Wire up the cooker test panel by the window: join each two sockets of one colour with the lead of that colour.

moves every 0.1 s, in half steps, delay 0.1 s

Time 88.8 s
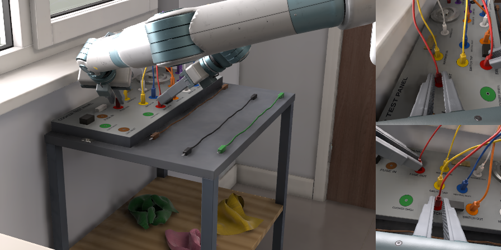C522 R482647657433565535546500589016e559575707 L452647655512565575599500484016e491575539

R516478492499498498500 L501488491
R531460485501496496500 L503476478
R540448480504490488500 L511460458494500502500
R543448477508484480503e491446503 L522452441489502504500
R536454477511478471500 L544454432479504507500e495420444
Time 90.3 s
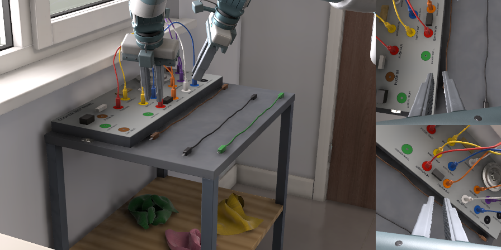C522 R508631666468591527492469595019e565546721 L479634622502594533596506475019e492534525

R564496573513472459500 L513504489458506513500
R554502576511472460500 L510504492458506513500e491484588
R545508580511470460500 L509502495460508514500e492496586
R539512582511470460500 L511504494460508514500
R535514581514470461500 L510504492460508514500
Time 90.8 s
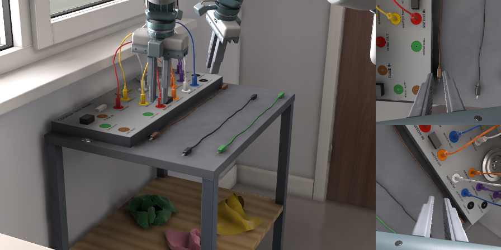C522 R519632682489594531463467587019e571542728 L480636620494600505594507468019e491530541

R535516581514472461500e510492509 L510504492460506514500
R535516581514472461500 L509504490460506514500e502504597
R535516581513472459500 L509506490460506514500e502518590
R535516581513470459500 L509508488460506512500
R535518581513470459500 L507508491460506512500
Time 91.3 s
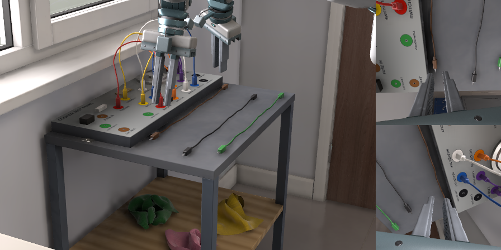C522 R525636699508592539438474574019e573541730 L482637618485596477592506462019e491530560

R534518579514470461500 L506512492460506514500
R529522577514472461500 L501518496460506514500e513544597
R522526569514472461500 L491526499460506514500e513564593
R512532559514470461500 L484534503462506513500
R505534551512472462500 L479536505466506512500
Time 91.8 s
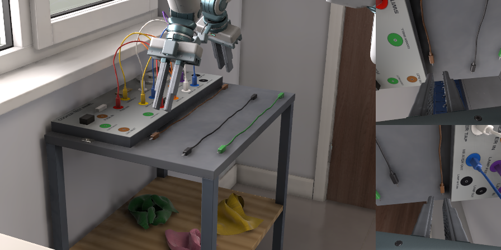C522 R531641714524583551419489557019e572544728 L481642618475584452590502457019e494538579

R502530542512476468500 L483530506474506509500
R502524531508482476500 L489520506481504507500
R502512518505488485500
R503504508
hold
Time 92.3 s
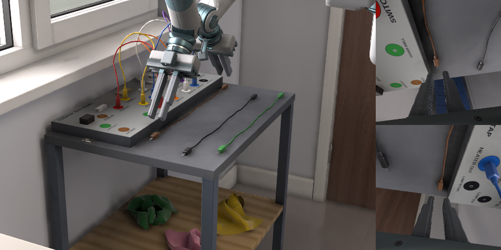C522 R531646721530575558411500546019e568549724 L478646619470576442589500455019e497544589

hold
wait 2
R501498497 L501498497
R501498496 L499500496
hold
hold
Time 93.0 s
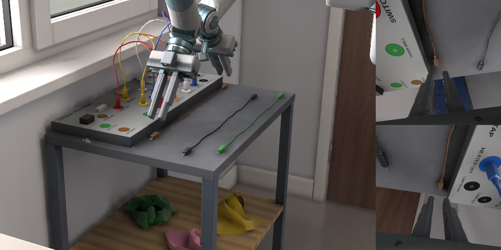C522 R531646721530575558411500546019e568549724 L478646619470576442589500454019e497544589

hold
hold
R502514499 L504514499e498530501
R503530497e494514496 L503530497e497550497
R503548497e492534488 L505548496e497560499
R502554495 L502554495
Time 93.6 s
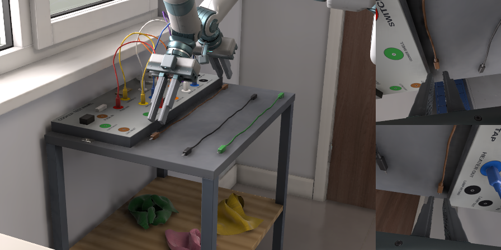C522 R531651720530575558411500546019e567551723 L478650619470576442589500454019e496550588

R501544496 L503544497
R503530497 L504530499
hold
hold
hold
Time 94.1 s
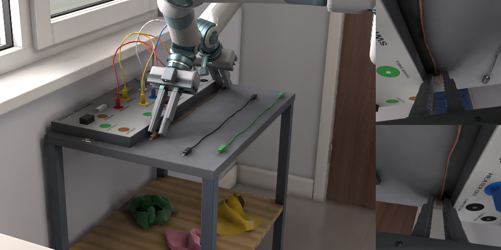C522 R531657720530575558411500546019e566556722 L479657618470576442589500454019e497555589

R502498499501500502481 L501500497500498500481
hold
hold
hold
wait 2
R501476496496504508500 L502488499504500501500
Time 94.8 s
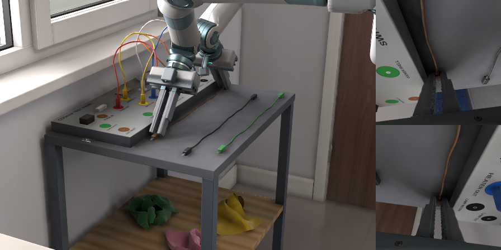C522 R531657720530575559411500546011e566556722 L479657618471576442589500455011e497555589

R501454491491510516500 L502476499508498499500
R503436480484516527500 L502456495518496496500
R505432466480520533500 L504442488526494495500
R504438452478524535500e549454549 L504438475532492493500
R501444442477524538500e544460540 L504444463535490492500
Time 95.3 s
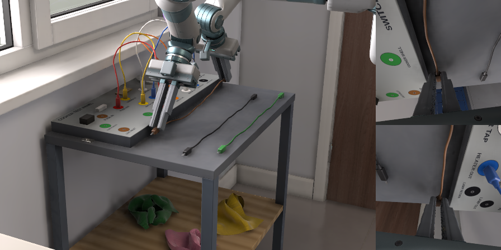C522 R531647717522584549416491554011e574547731 L479650618473582449590503457011e493547578

R501448436477526538500 L501452455537490491500
R500450434477524538500 L500456451537490491500
R500450434477524538500 L502456451537490491500
R500452434477524538500 L504456450537490491500e498470361
R496456434477524538500 L504456450537490491500e505476358
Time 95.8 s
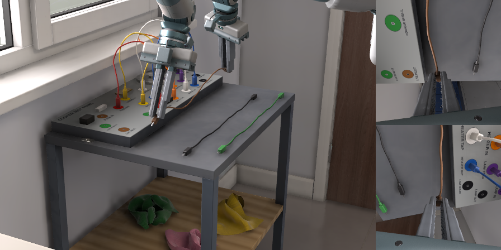C522 R531637704505594533431479570011e584541739 L479641608481594471593508465011e489539548

R491462431477524538500 L504456450537490491500
R482474430477524538500 L502460451537490491500
R475484428478524540500 L498466452537490491500
R469492428478524540500 L492474452537490491500
R466494427476524540500 L487482451535490492500
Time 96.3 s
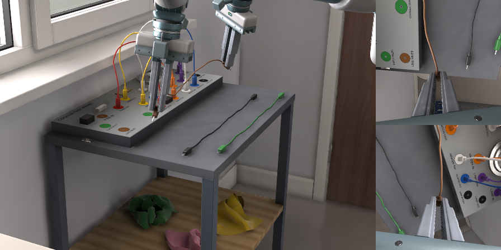C522 R528631690482597519451475584011e588542742 L479633598488599496596511474011e493537518

R464496428475524538500e495538498 L483488453536490494500
R463494426475524538500e489538493 L482494453538490493500
R463494426478524540500 L480496454538490493500
R463494426478524540500 L478496455537490491500
R458494423478524540500 L478496455537490491500
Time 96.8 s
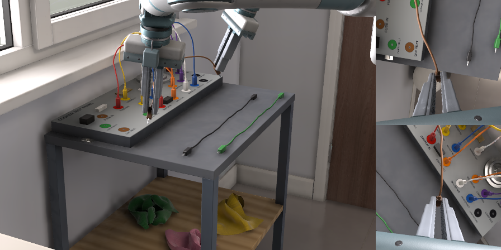C522 R520630674459591509474479594011e586551741 L475631589493597522598511484011e504543493

R451496422479522537500 L478494455538490493500
R432498416482518532500e447564451 L480492456538490493500
R418502410485516529500e432558433 L479492459536490494500
R403504405486514526500e426556422 L479494478536490494500
R398506402485514524500e427558413 L481496500536492494500
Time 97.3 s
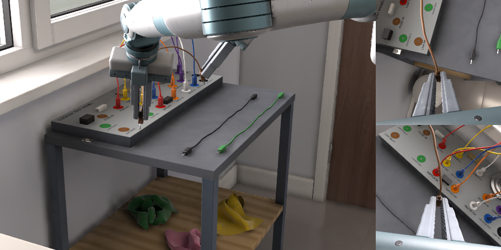C522 R506630657440580505492488599011e574563731 L470630580496589546600508494011e516550476

R394506402487514524500e430556410 L484500539534492494500
R394506408486512522500e435550406 L487502572532492495500
R385508426490510519500e444540414 L490506599530492494500
R378510449493508515500e455530425 L487508608528492495500
R369512476495506510500e462518433 L481512610526492495500
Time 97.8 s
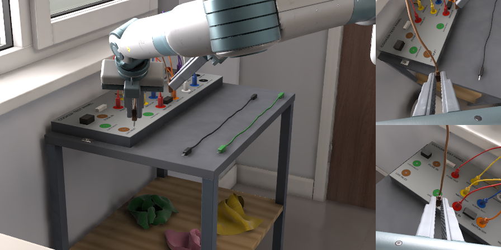C522 R483632639429570504502496600011e561573712 L467631591497576565600503501011e512554480

R365514494496504508500e469514441 L476516606522494496500
R360514507496502508500e468510439 L469524593518494498500
R362514510e469510437 L466532580512496498500
R377520511498502507500e471514434 L471536557
R400524510 L483536536504498501500
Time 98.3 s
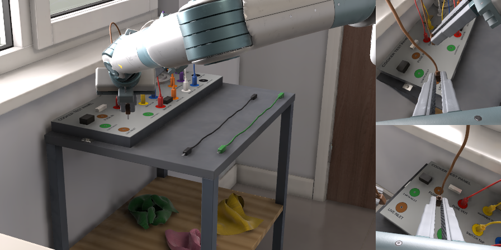C522 R455636637426567504505499600011e555575699 L460636610497566575600500505011e504561493

R437532507 L493530517
R468532505 L500522506
R489522506
R499512504 L503504501
hold
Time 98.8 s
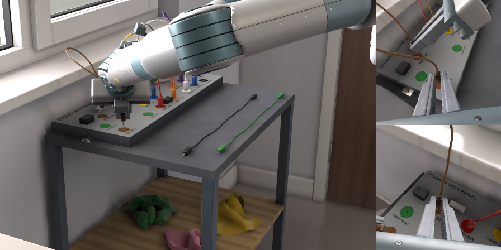C522 R444642638425566505506499600011e553579694 L458642613496565576600500505011e503565495

R503500501
hold
hold
hold
R503496501
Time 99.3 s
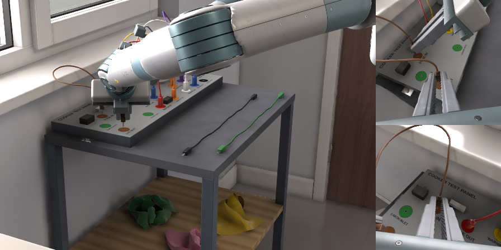C522 R444643638425566505506499600011e553579693 L458642613496565576600500505011e503565495

R503496503 L505496502
hold
R503496503
hold
L503496501
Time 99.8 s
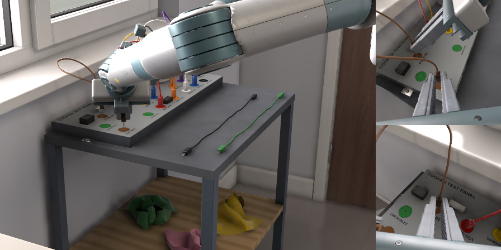C522 R444642638425566505506499600011e553579694 L459642614496565576600500505011e503565495

hold
hold
hold
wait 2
R502502499 L503502501
R501506497 L503506501
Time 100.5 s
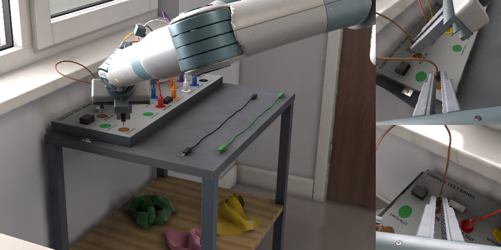C522 R444642638425566505506499600011e553579694 L458642614496565576600500505011e503565495

R501512497 L504512501
R502514499 L504516501
R503520501 L504522501
R503526501 L503526501e496516512
R503532501 L503532501e496522514
